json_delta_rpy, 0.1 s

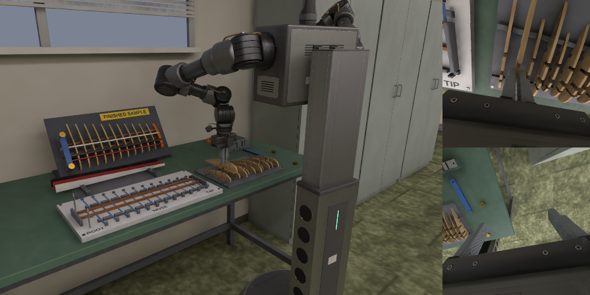R 493 -387 1138, 0 0 -100, 13 -99 0, 110. L 275 218 904, 1 0 -100, 15 -99 0, 5. Base. Camera -877 934 1383, 82 -50 -29, -52 -85 0

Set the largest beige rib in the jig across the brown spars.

{"left": {"position": {"x": 5.4, "y": 20.8, "z": 3.0}, "rotation": {"roll": 0.0, "pitch": 0.3, "yaw": 0.0}, "grip": 0.00}}
